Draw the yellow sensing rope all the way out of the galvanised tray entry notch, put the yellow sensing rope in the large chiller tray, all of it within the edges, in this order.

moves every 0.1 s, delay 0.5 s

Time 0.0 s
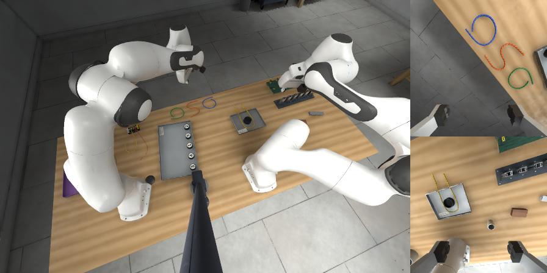C565 R615657391492599507599507507080e642605270 L477673433509600504467507406080e436586323

hold
R496502502501500499500 L497497499
R491506505503500498500 L491492497500499500500
R482512510506500497500 L482484495500497500500
R473518515509499495500 L475477492500496500500
R467522518511499494500 L469471490500496500500
R464524520512499494489e505488525 L466469489500495500500
R463524520513499494500e505486532 L465468489499495500500
R462525519513499494478e503482538 L466468488499495500500
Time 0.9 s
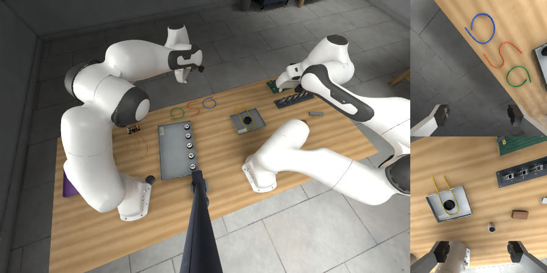C565 R612659393494599510600505507080e642605271 L474671432509600504468507405080e435585322

R462527515511497496500e501483542 L466469489500495501500
R464530510508495499486e502489543 L468471490500495501500
R466533505506494502500e505498542 L474477491499496500500
R466535501504493504489e507506541 L481484494499498500500
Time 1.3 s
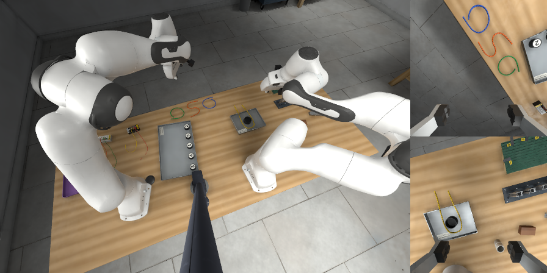C565 R598669401503597526600495508080e644600279 L460658428509599505475507403080e427575314

R466537498503492505500e510514541 L490491497499499501500
R467537497503491505500e511521541 L497496499
R468536497502491505500e511526539
R469534497502492505500e510530536
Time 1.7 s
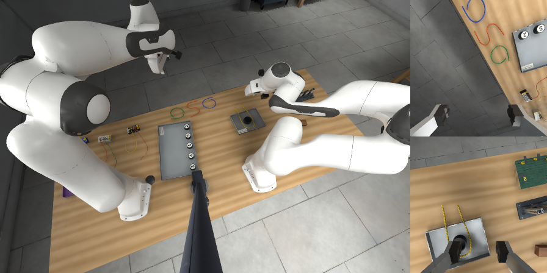C565 R581682407506592539599489512047e645593298 L446645423508599506482508402080e418568306

R476527498502494504500
R483519498501496503500
R491510499501498502500
hold
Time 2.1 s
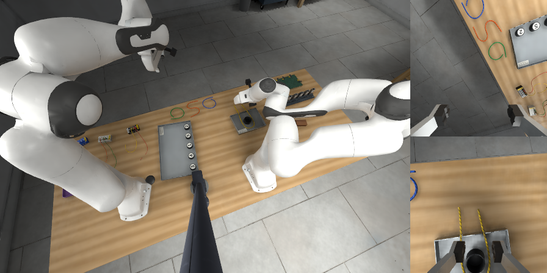C565 R568696407496590543597494522036e649599316 L442641421508600506484507402080e415566303

R500500500
R500500500
hold
R500507502500499500500 L500500500
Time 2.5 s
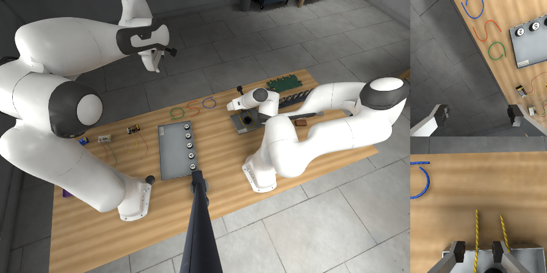C565 R557708406486588545595499531036e651610330 L442641421508600505484507402080e416566303

R499517505499498500500
R498523508
R497524509e501523517
R497521508
R498515506500500500464
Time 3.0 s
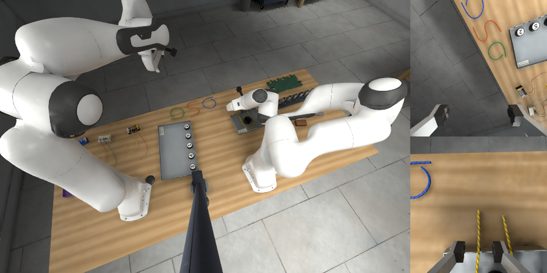C565 R557709405485588545595500531036e652611330 L442641421508600505484507402080e416566303

R499508504
R500503501
R500501500
hold
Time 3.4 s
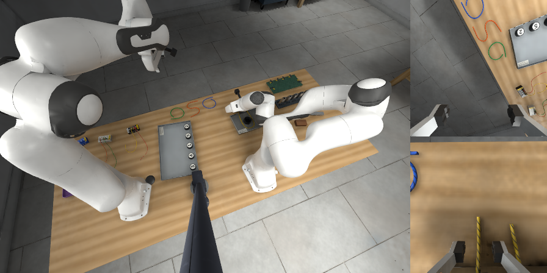C565 R555720409484588544594500533036e652619337 L442641422508600505484507402080e416566303

hold
hold
hold
R498498505
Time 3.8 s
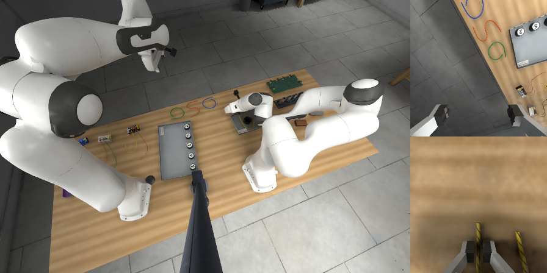C565 R555723410484588544594500533010e652623340 L442641421508600505484507402080e416566303

R496497512
R493494521501500499500
R490492528e492503518
R488489533501499498500e490503520
R488487534
R489480531502499498500
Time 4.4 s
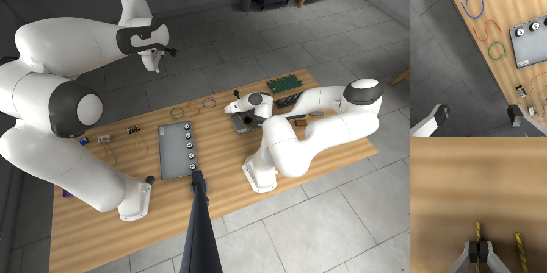C565 R555723411484588544594500533004e651623341 L442641422508600505484507402080e416566303

R491472527503499497500
R494463522503498496500
R495456516502498496500e493476498
R497453509502499497500e496476491
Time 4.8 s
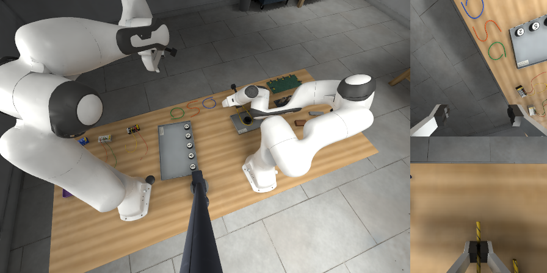C565 R551719423485588545594498534004e648624348 L442641421508600505484507402080e416566303

R499454502502500498500e498474486
R501455493501502499500e501475479
R502455485500503500500e504478473
R504456480500503502500e506481468
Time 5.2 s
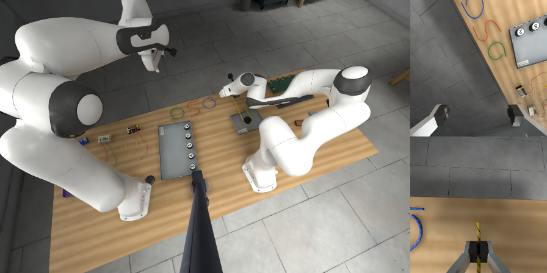C565 R547707435488587547593493536004e642617353 L442641421508600505484506402080e416566303

R505457478500504502500e508484465
R505457477499504502500e508489465
R505456477499504502500e508493465
R505455479499504503500e508497467
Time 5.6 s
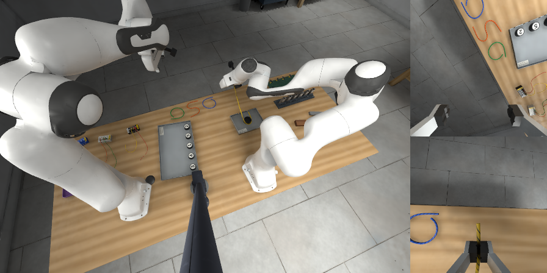C565 R546686436491587549593489535004e642606347 L442641421508600505484506402080e416566303

R504454481499504503500e507500472
R504453484499505502500e505501478
R503452487499505503500e503501483
R503451489499504503500e502500487
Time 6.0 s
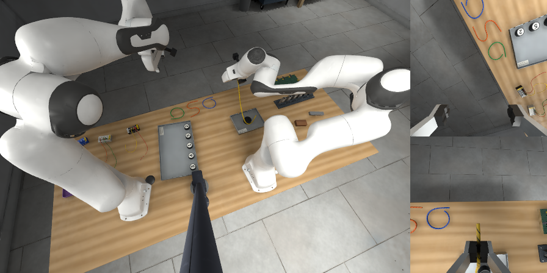C565 R548666426492586550595492530004e645599332 L442641422508600505484506402080e416566303

R503452489499504502500e501499490
R502455490499505502500e499498493
R502460492500504503500e498497495
R502470495500503502500e498497497
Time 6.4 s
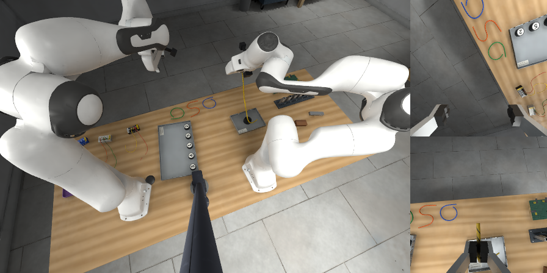C565 R550646418492586550597496524004e648599319 L442641422508600505484506402080e416566303

R501481497e498497499
R500491498e499498501
R501497500500501500500
hold
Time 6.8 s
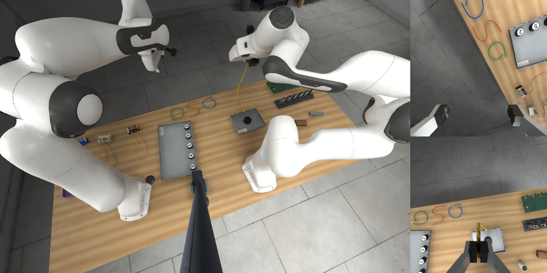C565 R551625412491586549599500517004e648598314 L442641422508600505484506402080e416566303

hold
hold
hold
hold
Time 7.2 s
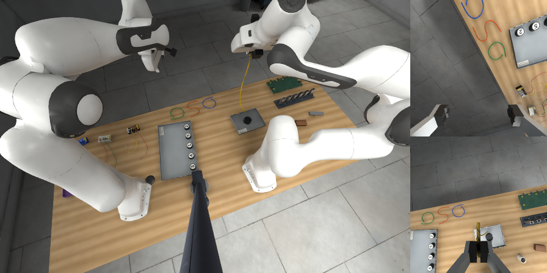C565 R551615410491586550599502515004e648597312 L442641422508600505484507402080e416566303

hold
hold
hold
hold
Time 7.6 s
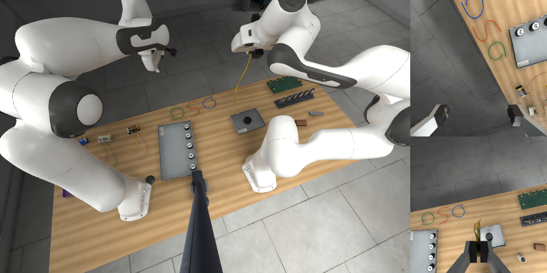C565 R552615411492586550599502514004e648597312 L442641421508600505484507402080e416566303

hold
hold
hold
hold
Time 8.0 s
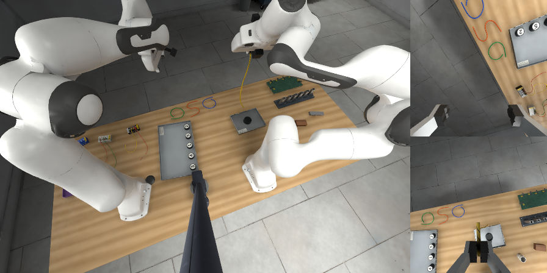C565 R552615411492586550599502514004e648597312 L442641421508600505484507402080e416566303

hold
hold
hold
hold
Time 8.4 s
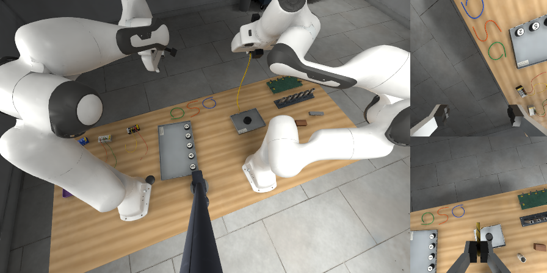C565 R552615411492586550599502514004e648597312 L442641421508600505484507402080e416566303

hold
hold
hold
hold
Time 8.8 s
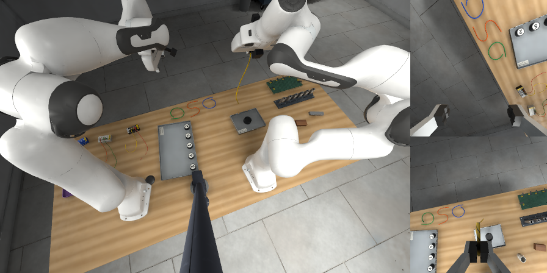C565 R552615411492586550599502514004e648597312 L442641421508600505484507402080e416566303

hold
hold
hold
hold
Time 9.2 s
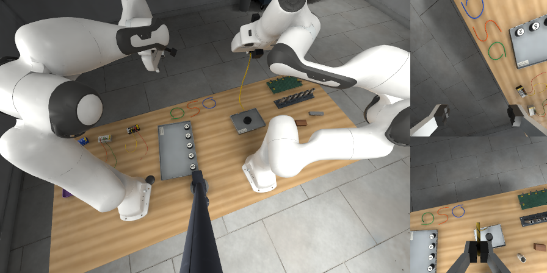C565 R552615411492586550599502514004e648597312 L442641421508600505484507402080e416566303

hold
hold
hold
hold
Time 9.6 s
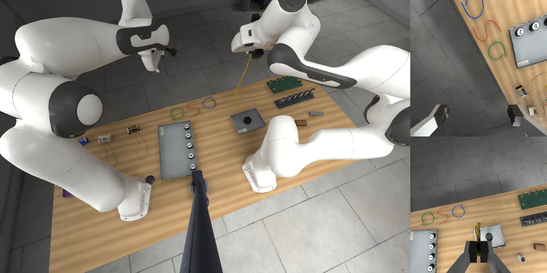C565 R552615411492586550599502514004e648597312 L442641421508600505484507402080e416566303

hold
hold
hold
hold
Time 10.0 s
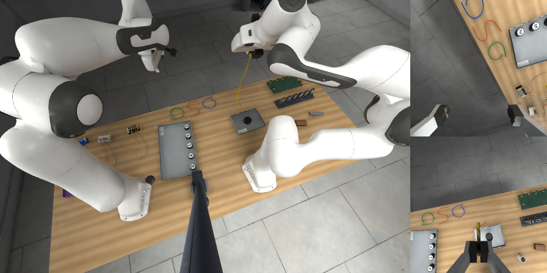C565 R552615411492586550599502514004e648597312 L442641421508600505484507402080e416566303

hold
hold
hold
hold
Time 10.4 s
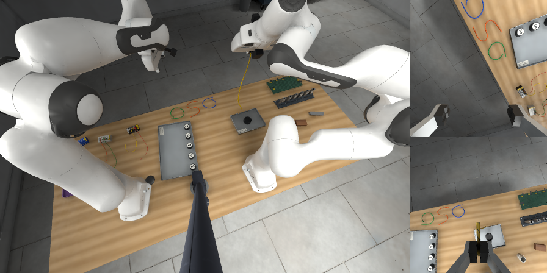C565 R552615411492586550599502514004e648597312 L442641421508600505484507402080e416566303

hold
hold
hold
hold
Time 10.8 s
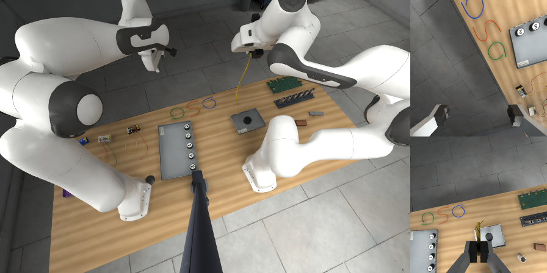C565 R552615411492586550599502514004e648597312 L442641421508600505484507402080e416566303

hold
hold
hold
hold
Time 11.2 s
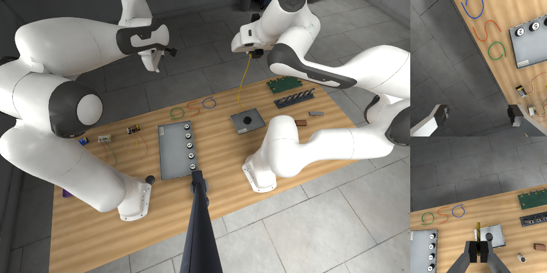C565 R552615411492586550599502514004e648597312 L442641421508600505484507402080e416566303

hold
hold
R497499497499499500500
R493497493
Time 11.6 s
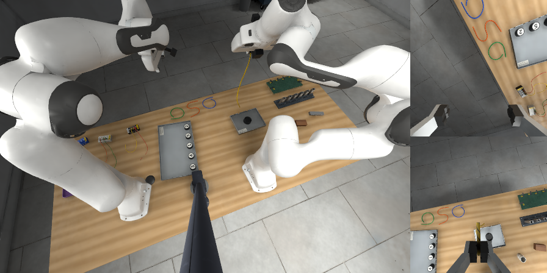C565 R552615411492586550599502514004e648597312 L442641421508600505484507402080e416566303

R489496488499498501500
R485495484498497502500
R482493481497497502500
R478493477497497501500e498498508
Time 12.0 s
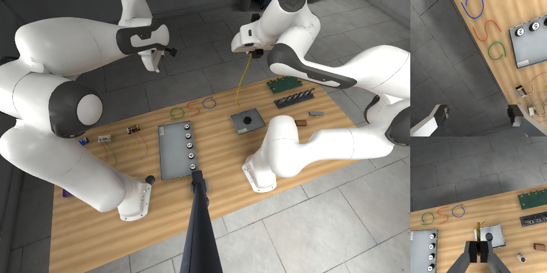C565 R552615411492586550599502514004e648597312 L442641421508600505484507402080e416566303

R475495473497496501500
R471497469496495502500
R468499465495494503500
R465500462495493503500e496497513
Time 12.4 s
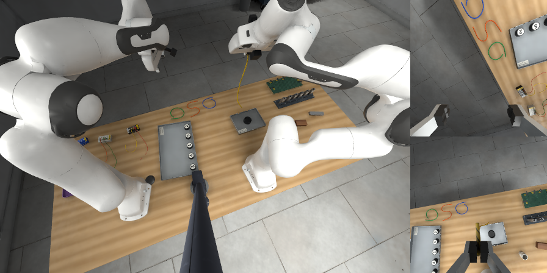C565 R547614406489587548599504517004e648597313 L442641421508600505484507402080e416566303

R465500461496493503500e495496515
R464500461496494504500e493494515
R464500461495494504500e491492516
R464501461495493504500e489491517
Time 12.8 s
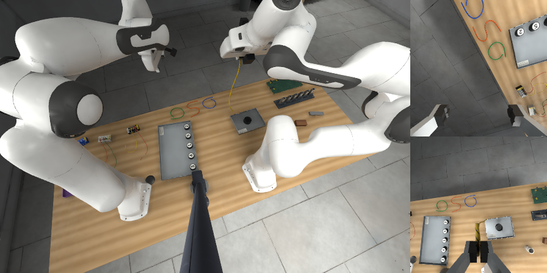C565 R538611395485589544598506521004e646595316 L442641422508600505484507402080e416566303

R464500460496493504500e487490516
R464500460496493504500e485488515
R464500460496493504500e483487515
R465500461496493504500e481486514
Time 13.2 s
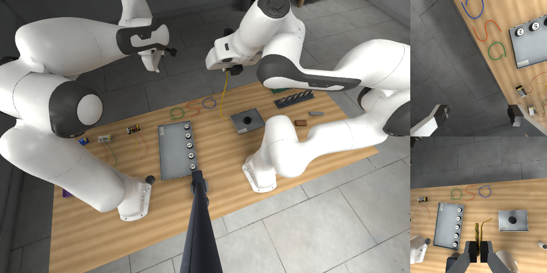C565 R520611376476590536594513531004e644593322 L442641422508600505484506402080e416566303

R465500460497493505500e480486513
R464500460497494505500e477485511
R464500460497494505500
R465500460497493505500
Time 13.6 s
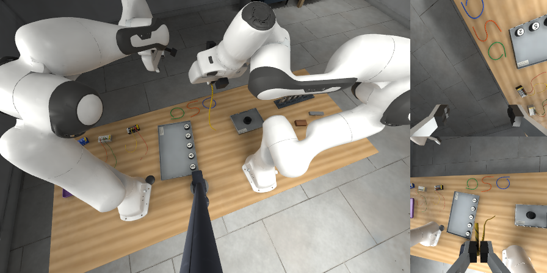C565 R504611358468591527590520539004e638588328 L442641422508600505484506402080e416566303

R466500461497493505500
R467499463497494505500
R470499466497495505500
R473500470498495505500e476489501
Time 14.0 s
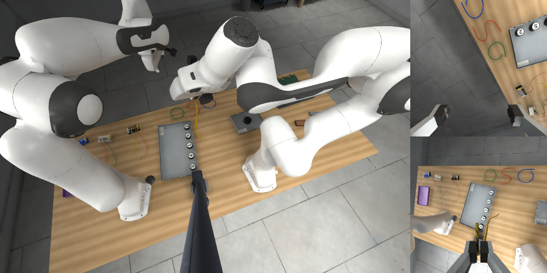C565 R489611340461590519585527546004e628581334 L442641421508600505484506402080e416566303

R477500475498495504500
R481501479499496503500
R484506483500497503500
R487514486501498502500
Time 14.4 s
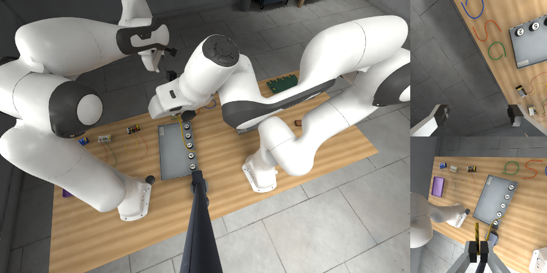C565 R474611323454588511578535552004e616573335 L442641421508600505484506402080e416566303

R491525492502498500500
R493534498504498498500
R492541505505499497500
R491544510505499496500
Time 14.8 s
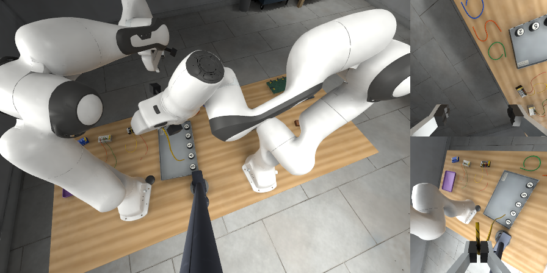C565 R464611311448586506573540556004e606568334 L442641421508600505484507402080e416566303

R491543518506499496500e475493490
R492541526506500497500
R495537533504500498500
R497533539504499498500
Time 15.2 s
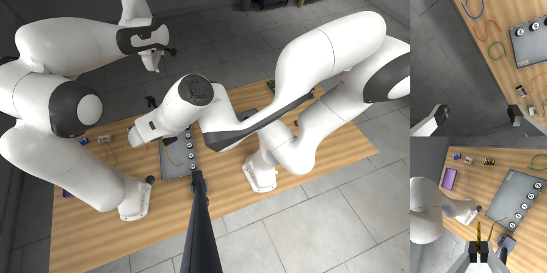C565 R459622307448585507571538560004e599565330 L442641421508600505484507402080e416566303

R498532541504499497500
R499533541504500497500
R499533540505500497500
R499535539505499497500
